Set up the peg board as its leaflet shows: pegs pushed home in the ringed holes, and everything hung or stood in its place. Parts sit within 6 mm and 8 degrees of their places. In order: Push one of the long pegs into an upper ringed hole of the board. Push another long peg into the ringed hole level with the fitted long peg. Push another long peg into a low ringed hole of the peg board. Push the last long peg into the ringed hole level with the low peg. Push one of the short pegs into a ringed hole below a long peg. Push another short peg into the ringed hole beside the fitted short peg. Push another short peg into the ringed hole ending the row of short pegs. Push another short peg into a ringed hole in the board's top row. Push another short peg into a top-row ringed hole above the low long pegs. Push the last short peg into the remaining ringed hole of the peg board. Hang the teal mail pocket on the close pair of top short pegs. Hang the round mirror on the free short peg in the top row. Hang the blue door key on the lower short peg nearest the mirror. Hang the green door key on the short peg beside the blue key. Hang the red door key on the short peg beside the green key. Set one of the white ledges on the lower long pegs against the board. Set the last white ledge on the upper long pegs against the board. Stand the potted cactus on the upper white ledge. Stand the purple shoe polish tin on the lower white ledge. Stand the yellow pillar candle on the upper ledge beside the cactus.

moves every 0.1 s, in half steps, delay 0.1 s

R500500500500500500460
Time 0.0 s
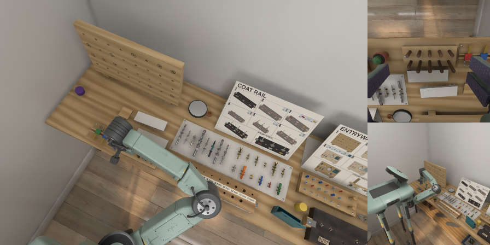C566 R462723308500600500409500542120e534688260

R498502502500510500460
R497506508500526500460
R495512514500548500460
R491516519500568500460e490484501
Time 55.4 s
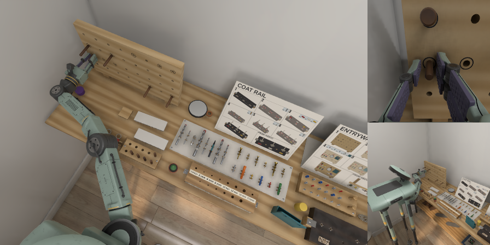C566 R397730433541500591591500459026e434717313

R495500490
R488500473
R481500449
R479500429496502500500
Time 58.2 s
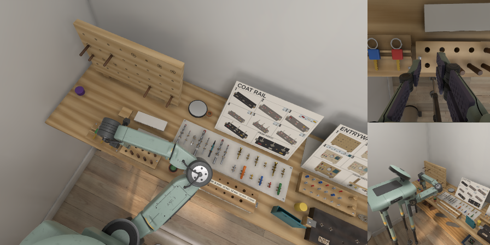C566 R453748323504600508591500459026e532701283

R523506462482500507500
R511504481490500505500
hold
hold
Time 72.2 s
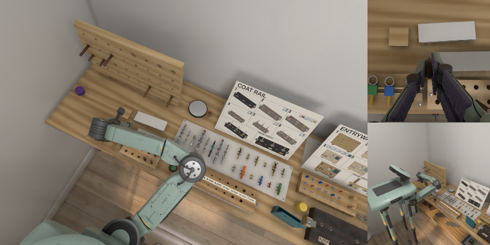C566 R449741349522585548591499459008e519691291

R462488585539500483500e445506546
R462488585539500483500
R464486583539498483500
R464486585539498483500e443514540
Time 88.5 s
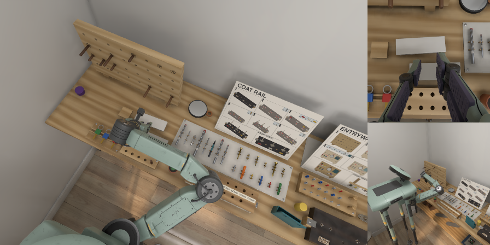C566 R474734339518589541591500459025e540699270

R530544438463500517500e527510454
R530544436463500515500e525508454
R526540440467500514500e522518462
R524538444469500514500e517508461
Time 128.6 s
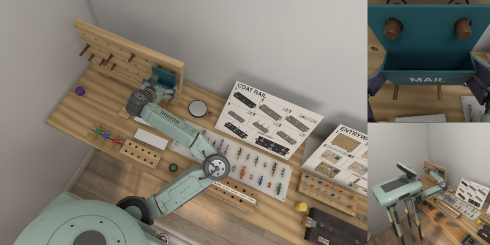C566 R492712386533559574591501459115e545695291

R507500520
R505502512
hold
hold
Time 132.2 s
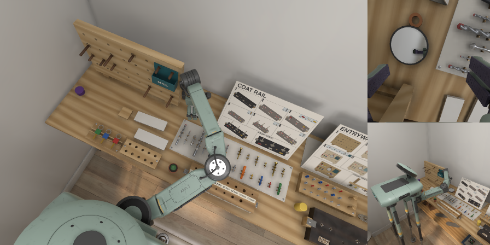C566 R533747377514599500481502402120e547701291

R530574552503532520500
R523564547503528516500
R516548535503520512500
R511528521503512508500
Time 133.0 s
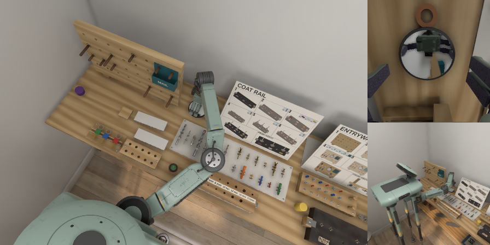C566 R539762387500600500458500409120e545712298

R506514502
R508528501
R508542501500498500500
R504544502
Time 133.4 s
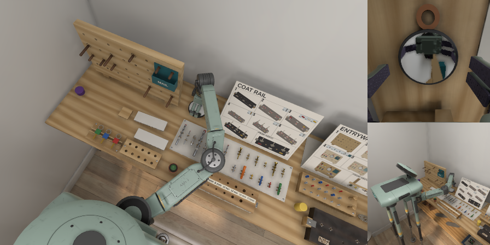C566 R540768388500600500459500409120e546715298

R500536500
R500528500
R500514500
R500504500
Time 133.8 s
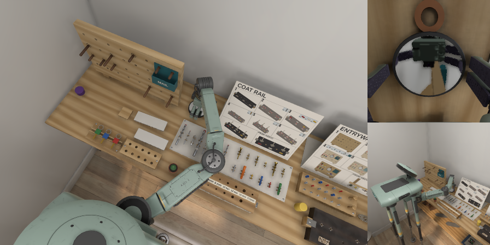C566 R541774388500600500459500409120e547717298

hold
R500498500500500500484
hold
hold
hold
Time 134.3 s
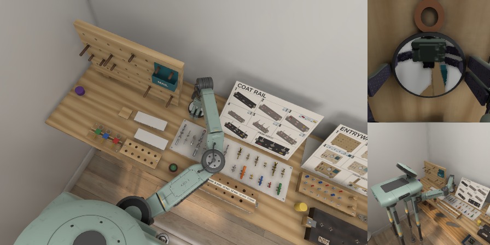C566 R540773388500600500459500409110e546717298

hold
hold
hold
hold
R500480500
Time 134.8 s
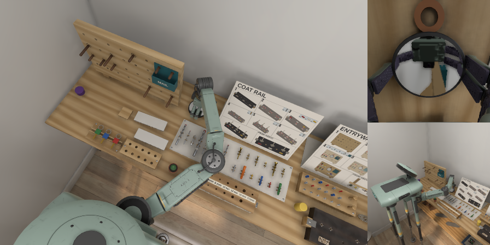C566 R540773388500600500459500409108e546717298

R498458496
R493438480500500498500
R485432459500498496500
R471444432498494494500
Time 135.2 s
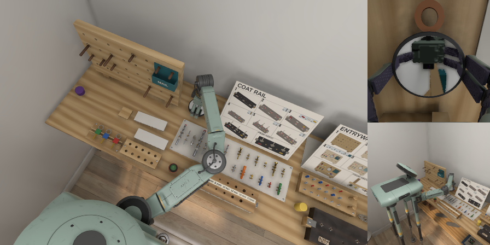C566 R539762384502600500460501408109e548711294

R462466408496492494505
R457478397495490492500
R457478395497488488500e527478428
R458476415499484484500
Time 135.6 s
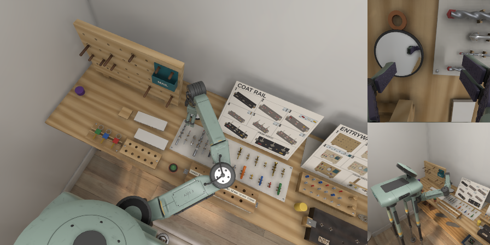C566 R530756364509600500467503406104e554705279

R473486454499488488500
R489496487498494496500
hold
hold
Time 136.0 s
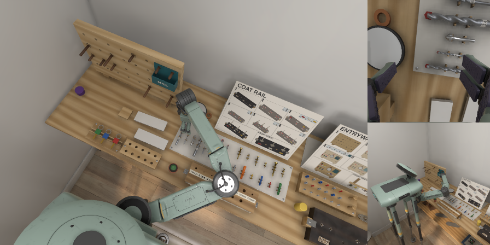C566 R527754358515599501472505404104e555703275

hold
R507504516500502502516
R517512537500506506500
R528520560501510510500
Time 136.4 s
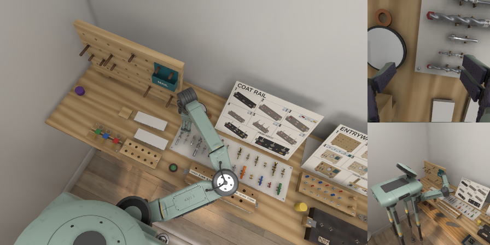C566 R528755361513599500470504405109e554704278

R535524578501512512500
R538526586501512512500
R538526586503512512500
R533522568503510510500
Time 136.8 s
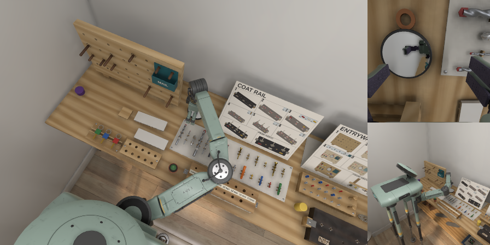C566 R536760378503600499462500408120e550709290

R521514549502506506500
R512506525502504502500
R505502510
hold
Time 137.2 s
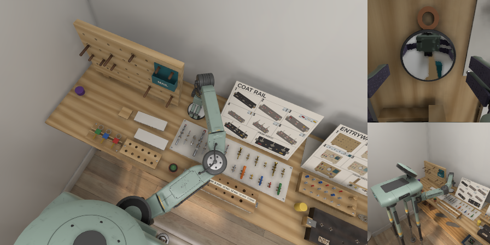C566 R539762385500600500459499409120e547711295

hold
R500514500
R500530500502498500500
R500544500
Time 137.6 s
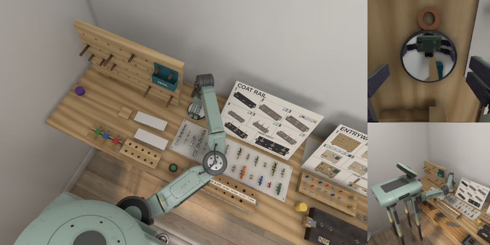C566 R539765385500600500459500409120e548713295

R500546500
R500538500
R500526500
R500512500
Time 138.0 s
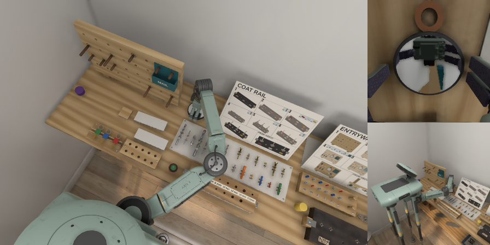C566 R539773385500600501459501409120e549717294

hold
hold
R500500500500500500482
hold
hold
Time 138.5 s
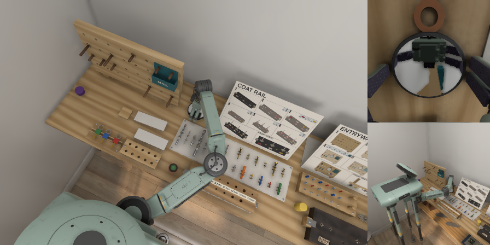C566 R539774385500600501459501409117e549717294

hold
hold
hold
hold
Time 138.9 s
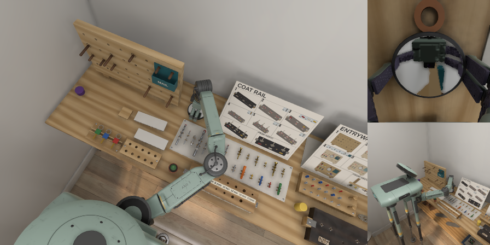C566 R539774385500600501459501409108e549717294

hold
R500478500
R498456498
R489434487500498496500
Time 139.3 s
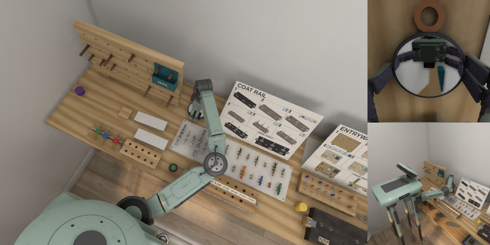C566 R539769385500600501459501409108e548715294

R476424470498494494500
R460432447495488490500e510460467
R447448427495486486500e513464461
R436454416495484482500e511460459
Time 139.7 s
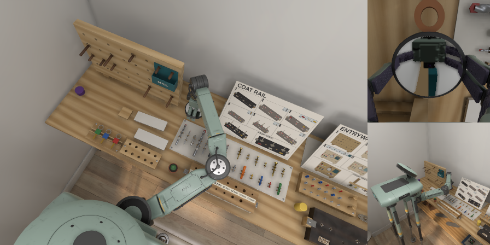C566 R531756374507600500466502406108e550706288

R434454416493480482500
R435452426495476478500
R440452438496474474500
R445452456498474472500
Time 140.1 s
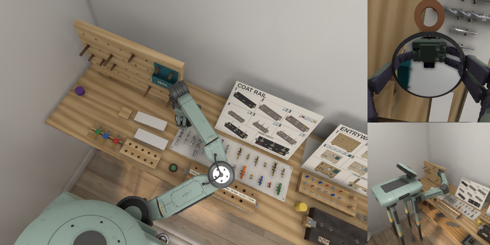C566 R518746359524597500482504402108e550695282

R454456471500474472500
R461460485502474472500
R465460492504474472500
R468462500504474472500
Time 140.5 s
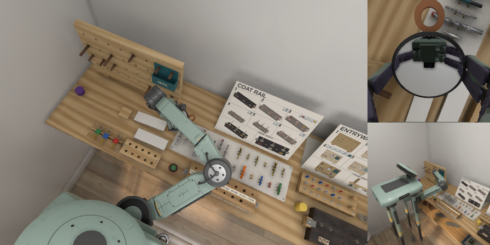C566 R509737355543590508503507400108e544685283

R470464504506472472500
R472466508506474472500
R475466512506474474500e475476514
R473466516506474474500e484498525
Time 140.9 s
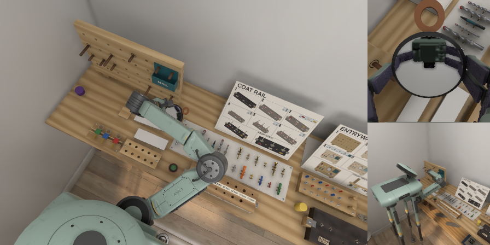C566 R503730356558579521524509403108e538678286

R473468518508474473500e486502525
R469470520510474471500e477488520
R464470525512472471500
R460472529512472473500e469480520
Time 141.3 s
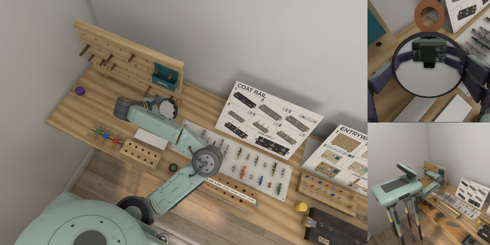C566 R497723361567564539544508411108e533676291

R458476533512474475500e474492526
R452478537514474475500e472500532
R449478540516472475500e472502532
R445480542516472477500e470504534
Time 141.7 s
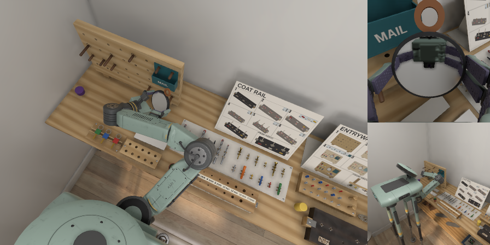C566 R487718368568546557562506422108e527675297

R439482548516472477500e471508538
R437486552518472477500e473522546
R434488555521472479500e477540552
R428490559521472481500e473540552
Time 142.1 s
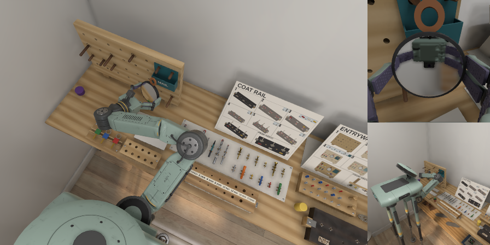C566 R474715379561527575577504436108e521680307

R426494561521472483500e465520540
R424494563523472482500
R426494559523472482500
R441496548517478487500
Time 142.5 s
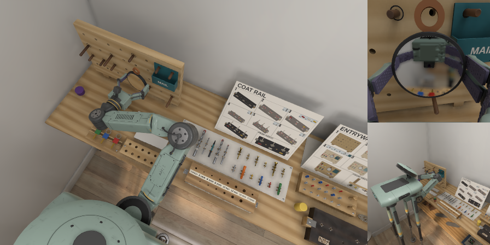C566 R458714392547507588588501453108e512683315

R458498535511484491500
R479498519506490496500
hold
hold
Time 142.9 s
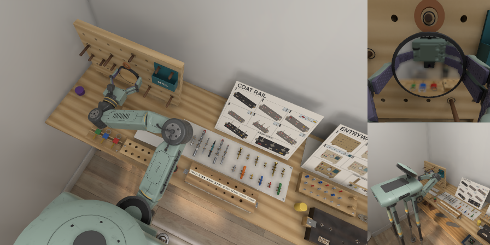C566 R452713397540500592592500460108e510683317

hold
R505500512
R510500523
R512500527
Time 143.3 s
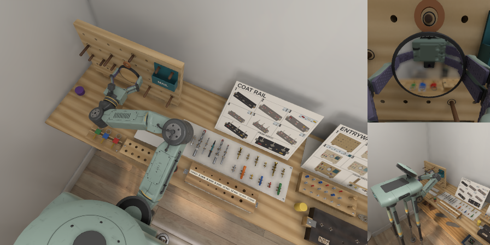C566 R453713399540500592592500460108e510684317

R512500525e508518505
R512500523e513526507
R512500523500500500500e513526507
R509502519
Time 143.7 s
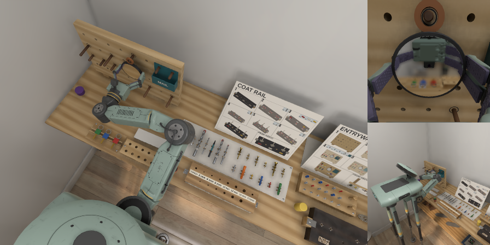C566 R456714405540500591591500460108e512688318

R505504512
R502504506
hold
hold
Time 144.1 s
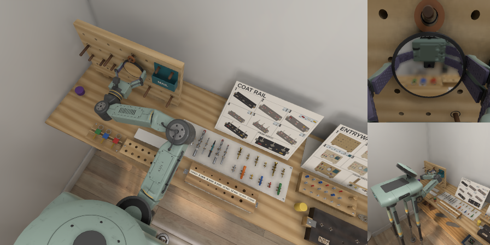C566 R457714406540500592592500460108e513689318

hold
R500500500500500500512
hold
hold
hold
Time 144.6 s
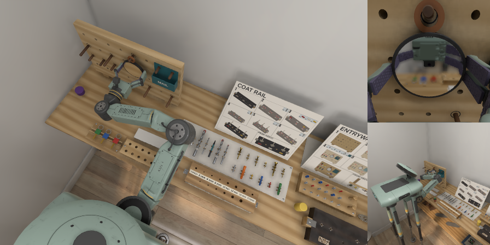C566 R457714406540500592592500460117e513689318

hold
hold
R497500490
R490500473
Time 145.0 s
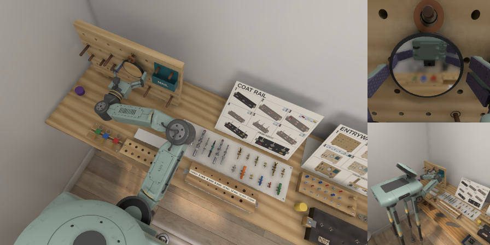C566 R457714406540500592592500460120e513689318

R479500453
R472502438498500500500
R467510432490502505500
R465522434481502509500
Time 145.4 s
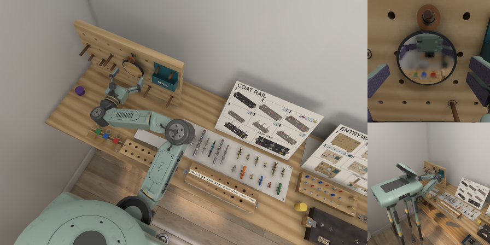C566 R452715396540502592592499460120e511688319

R466532442471500512460e491508509
R471536450465500514460
R473536456465500514460
R473538458465500516460
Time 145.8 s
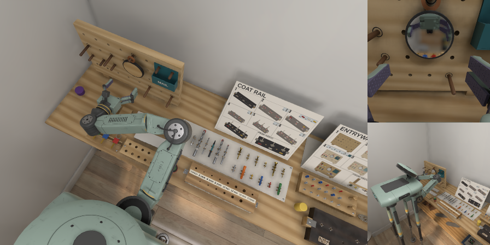C566 R445721384539524589592499460112e510691321

R475538460465502516460
R475538460465502514460e491520513
R475538460465500514460e490502505
R475536460465500514460e494490498
